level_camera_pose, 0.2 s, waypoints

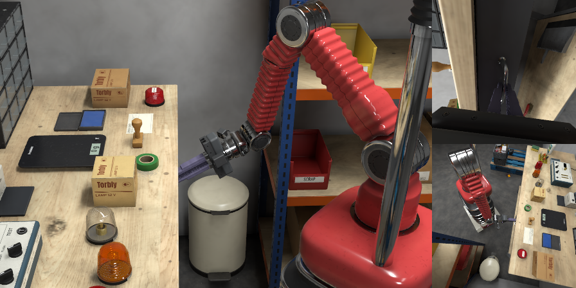R -111 1002 1519, -88 37 -31, 39 92 1, 11. Camera 1797, 1 50 86, 100 -1 0
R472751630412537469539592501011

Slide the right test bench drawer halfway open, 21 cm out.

R485750630412537469539592501000
